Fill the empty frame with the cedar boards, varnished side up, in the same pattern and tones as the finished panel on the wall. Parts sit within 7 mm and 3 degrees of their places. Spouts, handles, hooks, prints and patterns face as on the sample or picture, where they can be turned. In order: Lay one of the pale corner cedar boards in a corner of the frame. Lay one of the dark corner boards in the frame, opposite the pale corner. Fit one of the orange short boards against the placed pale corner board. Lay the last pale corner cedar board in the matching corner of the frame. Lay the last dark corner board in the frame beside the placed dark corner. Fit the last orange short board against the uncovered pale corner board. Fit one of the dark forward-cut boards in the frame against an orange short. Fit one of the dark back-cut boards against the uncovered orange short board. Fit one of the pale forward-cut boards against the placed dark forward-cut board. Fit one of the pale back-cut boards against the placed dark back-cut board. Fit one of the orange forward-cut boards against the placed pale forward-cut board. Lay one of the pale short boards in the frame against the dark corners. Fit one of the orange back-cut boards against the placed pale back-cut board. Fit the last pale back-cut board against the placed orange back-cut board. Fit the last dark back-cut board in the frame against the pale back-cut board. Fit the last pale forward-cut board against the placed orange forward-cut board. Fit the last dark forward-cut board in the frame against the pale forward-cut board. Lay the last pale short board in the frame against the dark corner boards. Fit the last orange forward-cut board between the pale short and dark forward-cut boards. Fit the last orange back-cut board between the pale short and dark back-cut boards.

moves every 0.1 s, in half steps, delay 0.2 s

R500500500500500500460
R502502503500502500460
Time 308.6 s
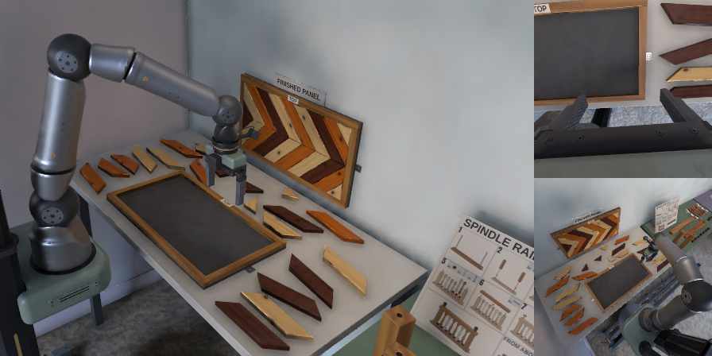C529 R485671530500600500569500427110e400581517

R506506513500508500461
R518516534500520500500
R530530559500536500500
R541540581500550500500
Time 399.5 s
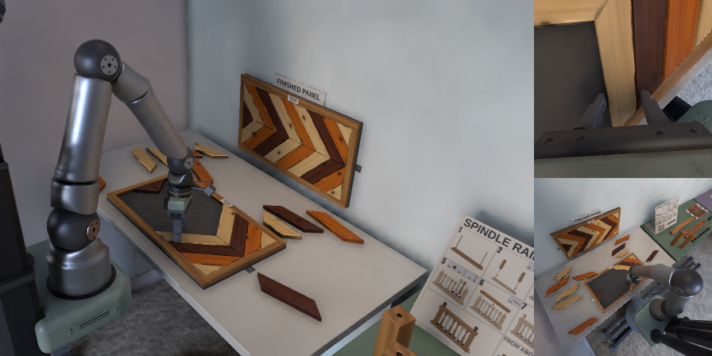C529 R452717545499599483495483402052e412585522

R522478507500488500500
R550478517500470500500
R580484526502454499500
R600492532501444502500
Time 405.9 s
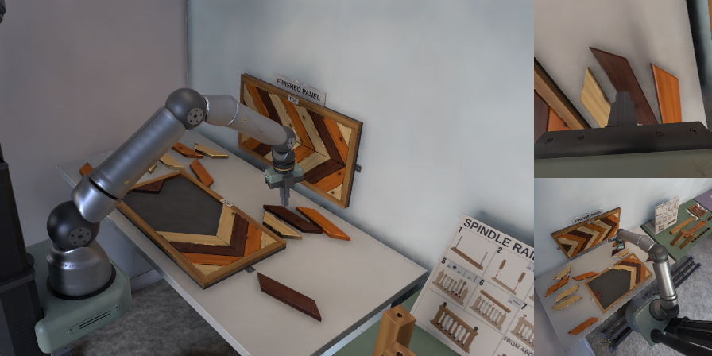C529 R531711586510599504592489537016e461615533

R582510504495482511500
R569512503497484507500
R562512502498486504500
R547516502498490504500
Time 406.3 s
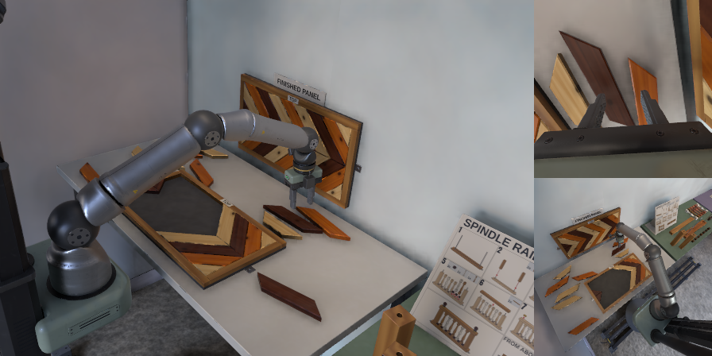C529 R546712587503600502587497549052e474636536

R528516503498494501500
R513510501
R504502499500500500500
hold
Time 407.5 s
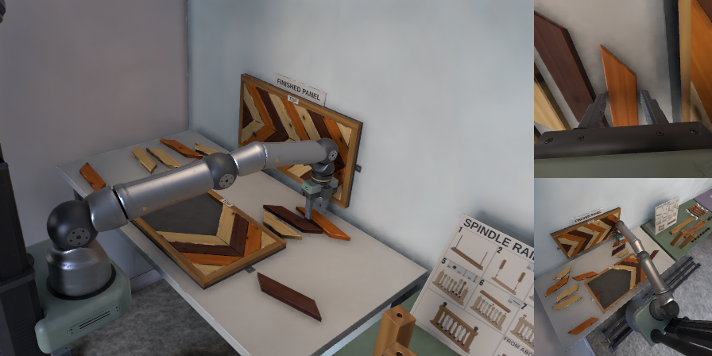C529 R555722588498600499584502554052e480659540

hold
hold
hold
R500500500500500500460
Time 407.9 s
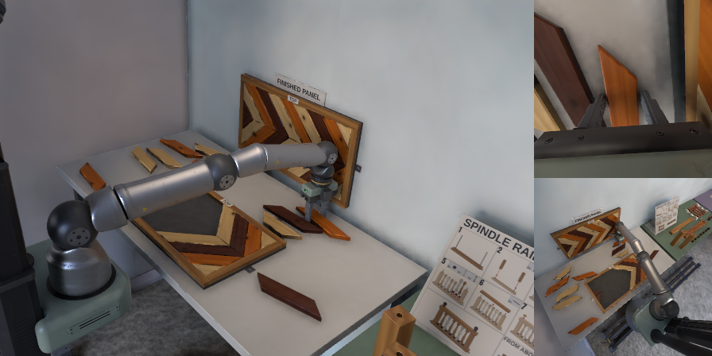C529 R555723588498600499584502554052e480659540

R498500501500500500460
R500500500500500500460
R500500500500500500490
R500498500500500500490
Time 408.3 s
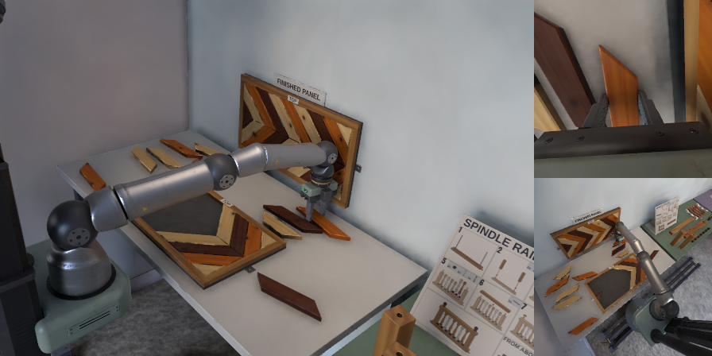C529 R555723588498600499584502554043e480659540

R500488500500500500490
R498474501
R490462499
R477458501500504500500
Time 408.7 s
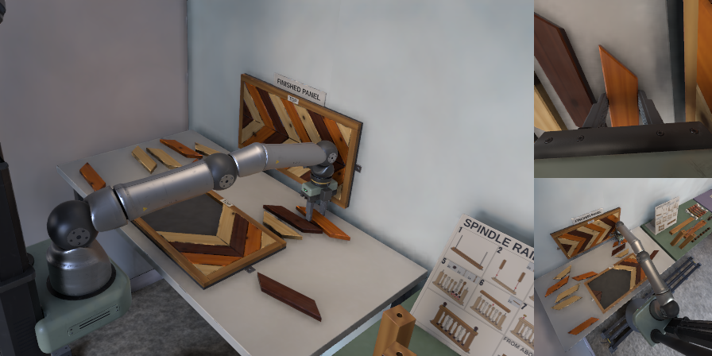C529 R555722588498600499584502554043e480658540

R453462502500510500500
R433474504500514500500
R416482503500518500500
R394488503500524500500
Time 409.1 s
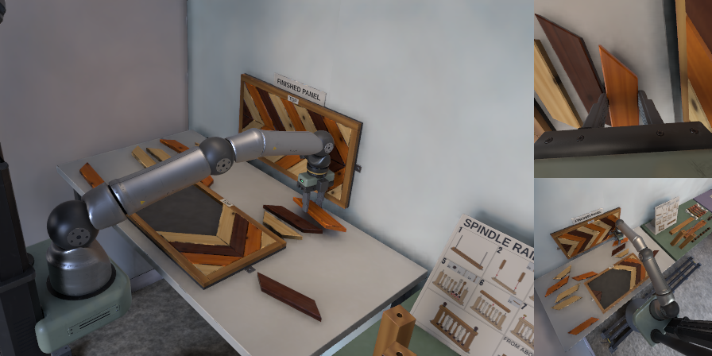C529 R548714588499600500586501550043e474637537

R375494503500526500500
R370498502498526501500
R371500504498526501500
R371500504498528501500
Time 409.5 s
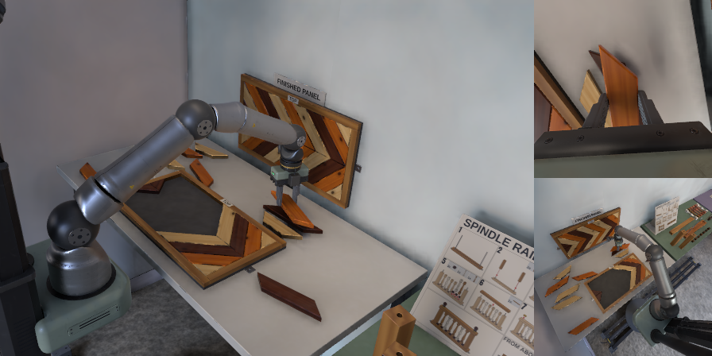C529 R523711589500600501594500534043e459614535

R371502504498528501500
R374504504498526501500
R376506505500526500500
R385512504500524500500
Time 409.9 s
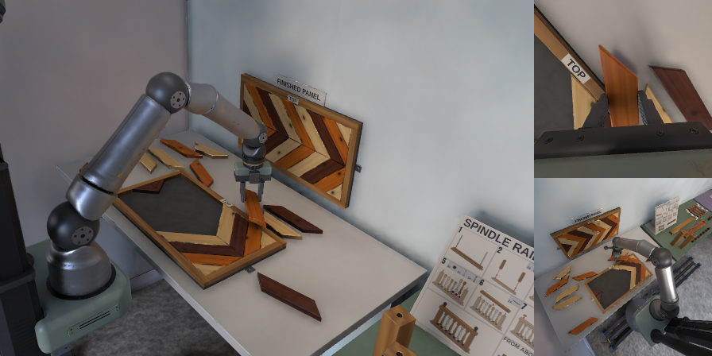C529 R495712589500600500599500513043e442601534

R406514502498520501500
R442514503498512501500
R472512502501506502500
R490506499
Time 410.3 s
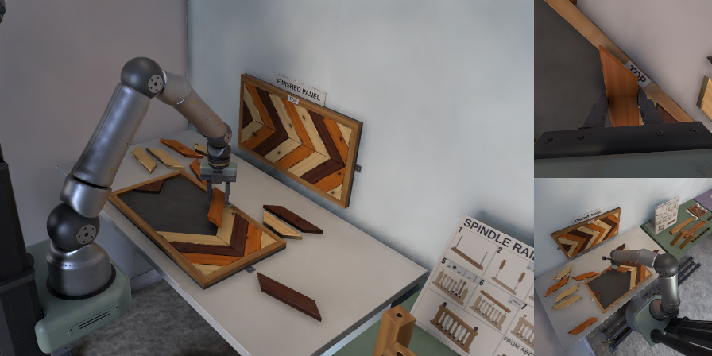C529 R472714590500600500600500496043e432596535

R497500499500500500500
hold
R501500502
hold
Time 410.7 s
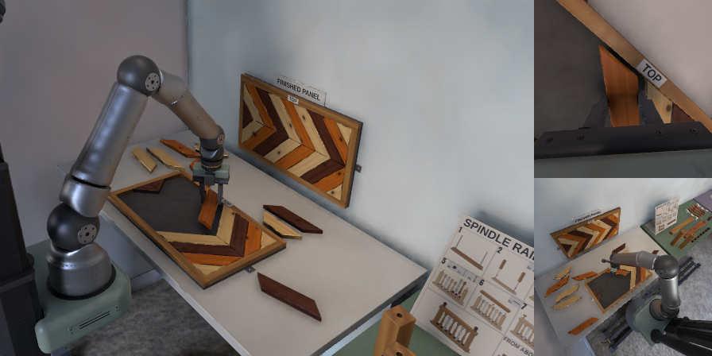C529 R470715590500600500600500495043e432596534

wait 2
R502502499
hold
R500500500
hold
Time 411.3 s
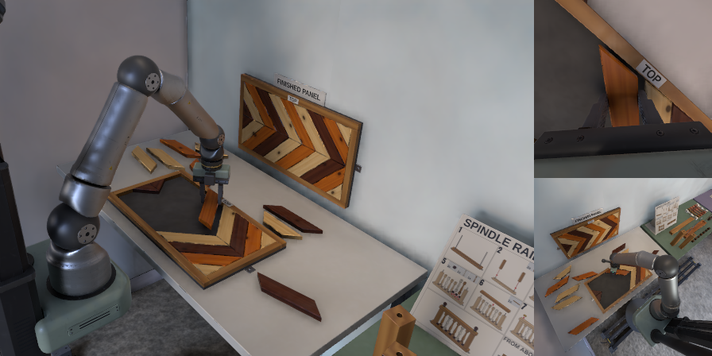C529 R470715590500600500600500495043e432596535

hold
R501508502
R501518502
R498524501
R498522501
R500514500
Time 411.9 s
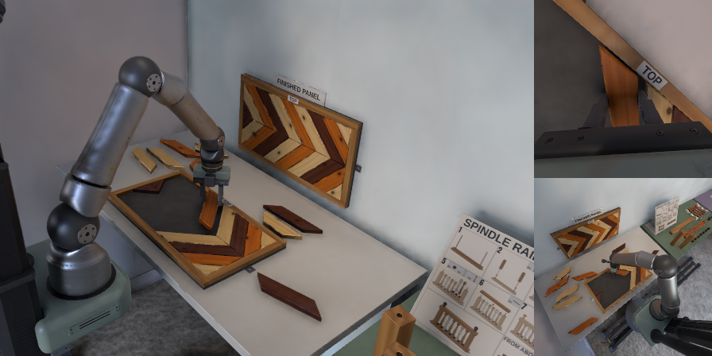C529 R470718590500600500600500495043e433597536

R502510499
hold
hold
hold
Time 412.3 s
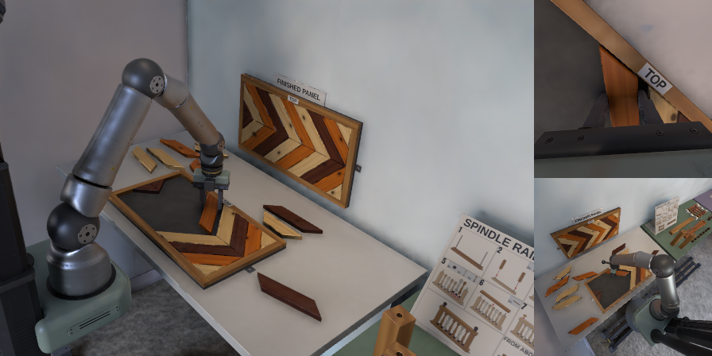C529 R470721590500600500600500495043e434598537

hold
R500502500500500500510
hold
hold
hold
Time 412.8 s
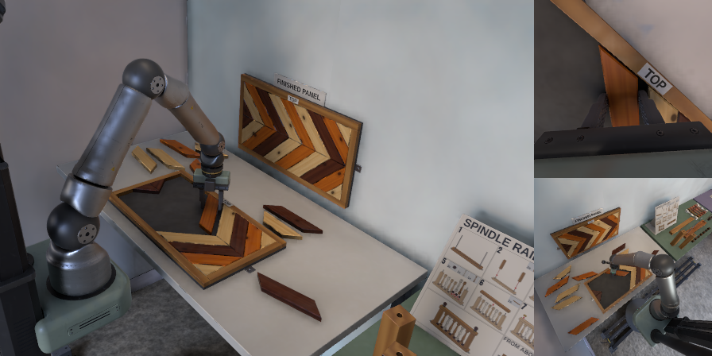C529 R470721590500600500600500495053e434598537

hold
R498492504498500487500
R500484507497500471500
R508486497498500472500
R521494484499500484500
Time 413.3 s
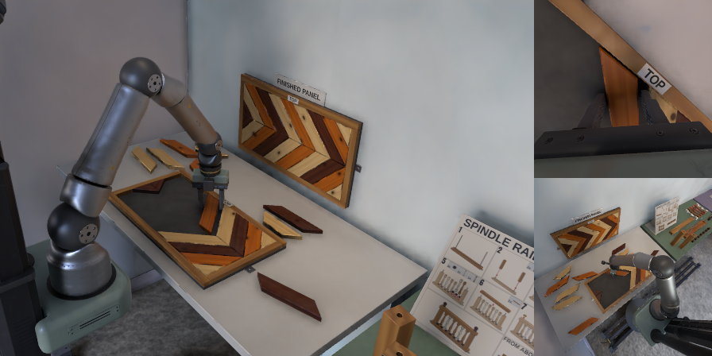C529 R470720591510599499599489495053e428597539

R526498478
R519500482
R514500488
R507500496
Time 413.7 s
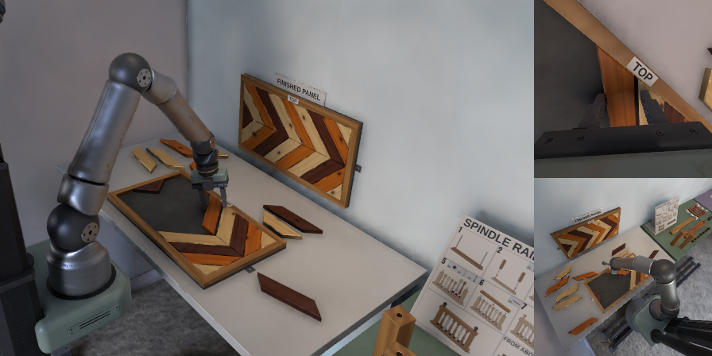C529 R475719587517598499598483495053e427596538

hold
R502500499
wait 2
R496496501
R491490501
R492486503501500502500
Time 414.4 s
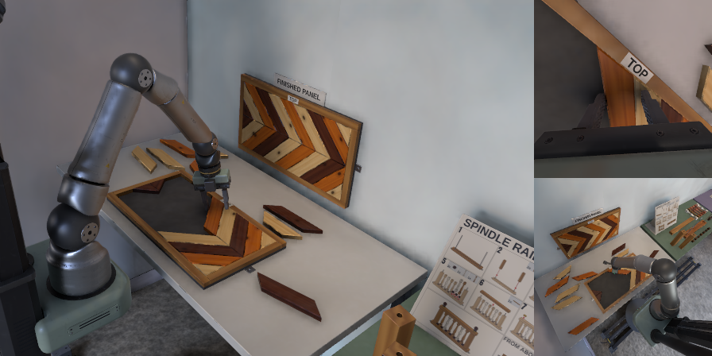C529 R475719586517598499598483495053e427595537

R498484501
R508480497498496501500
R520476494499490503500
R547478488501478504500
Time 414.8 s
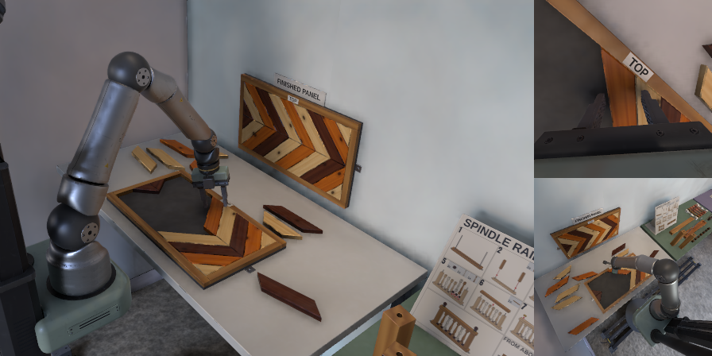C529 R474716587517599499598483495053e426594535

R575484479500464507500
R592492475499456510500
R601496474498452511500
R604502472495450511500
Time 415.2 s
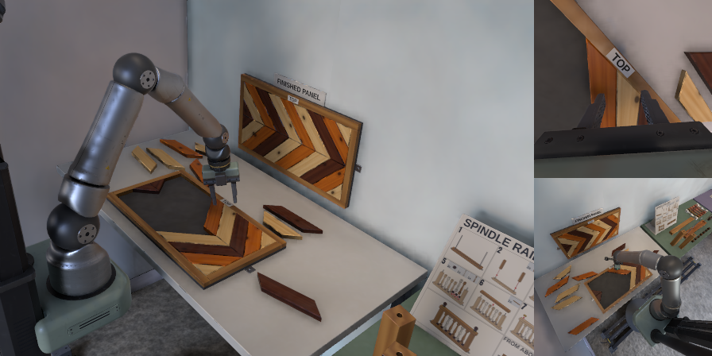C529 R487711583512599502598488516053e437595529

R602508473497450509500
R596516475497452509500
R583520476496458508500
R555524485498472504500
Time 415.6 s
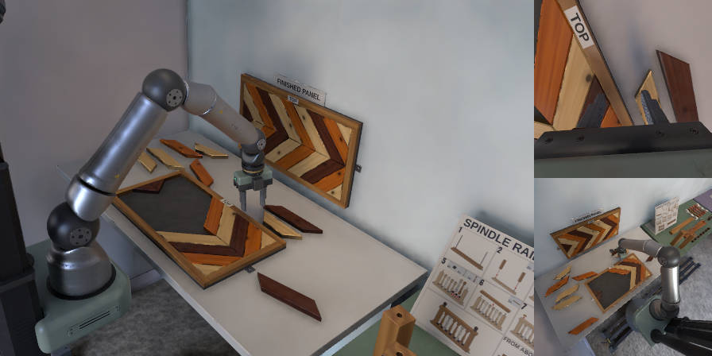C529 R509712578503600502586496551053e455605526

R529522493498486501500
R511522498
R503526501
R500524500
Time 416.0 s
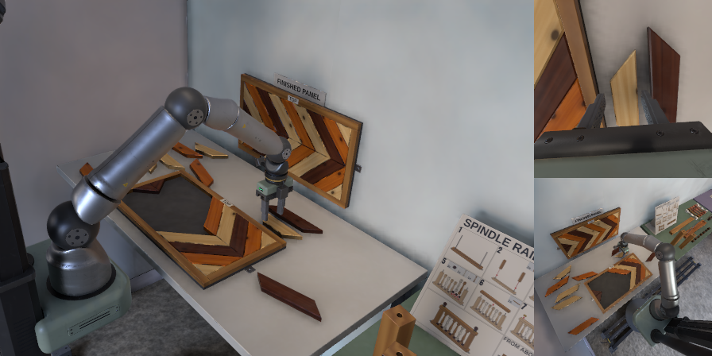C529 R520717575499600500575501566053e462611526

R500522500
R500518500e499506510
R498512501
R498506501
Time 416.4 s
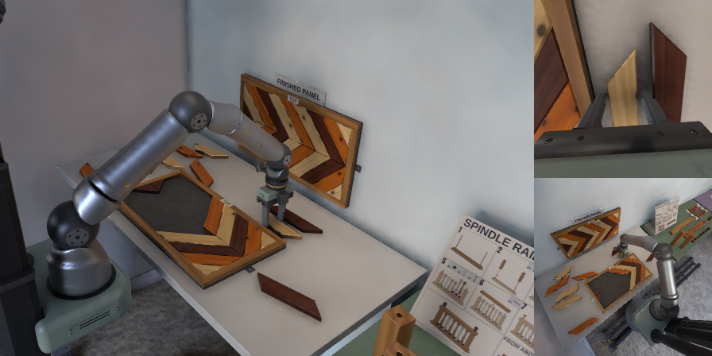C529 R520722575500600500575500566053e463613527

hold
hold
hold
hold
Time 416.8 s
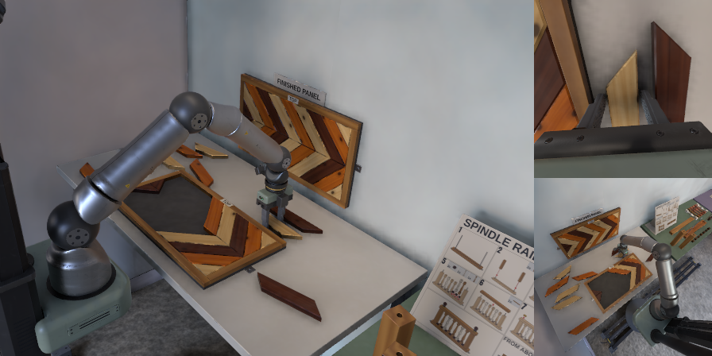C529 R520723575500600500575500566053e463614528

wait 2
R501498497
hold
R500500500
hold
R500500500500500500460
R500500500500500500460
R500500500500500500490
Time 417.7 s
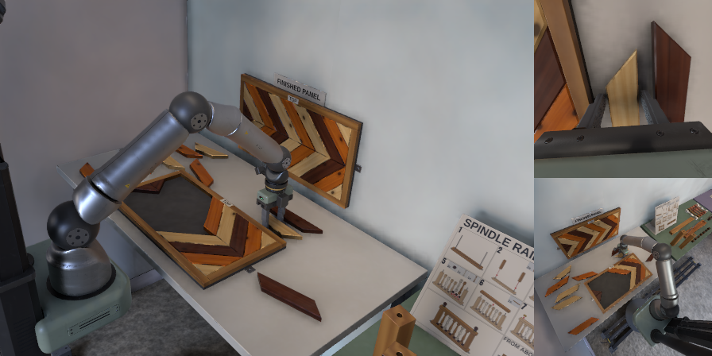C529 R520723575500600500575500566047e463613527

R500500500500500500490
R500498500500500500490
R500486500
R498474501
R492464503500504500500
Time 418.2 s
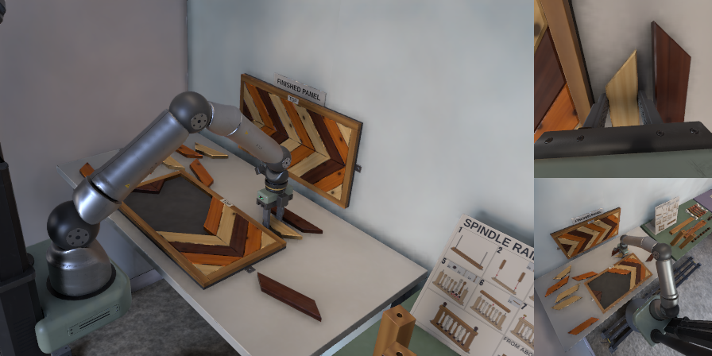C529 R520722575500600500575500566043e462613527

R483460504500512500500
R458462509500530500500
R433472515500546500500
R421482521500556500500
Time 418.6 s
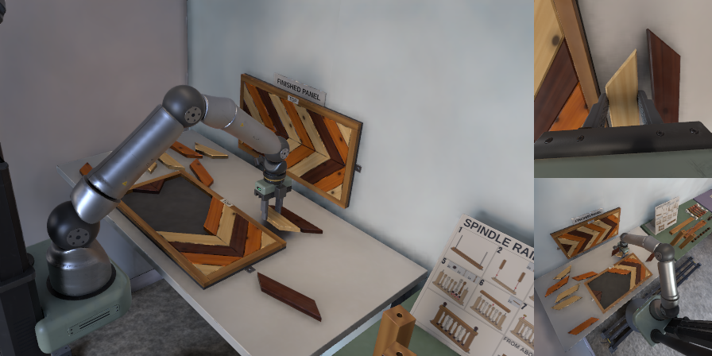C529 R515714576500600500583500557043e457607526

R413490521498562501500
R409496522498566501500
R410498523500566500500
R411500521500564500500
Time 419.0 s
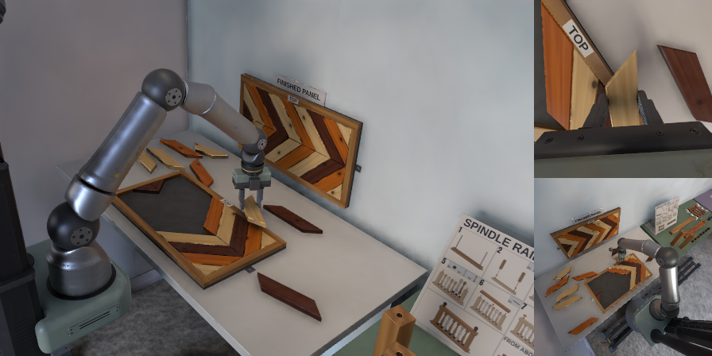C529 R496711581500600500599500513043e444599530

R409500522500564500500
R408500525500566500500
R410500523499566503500
R412500522499566503500
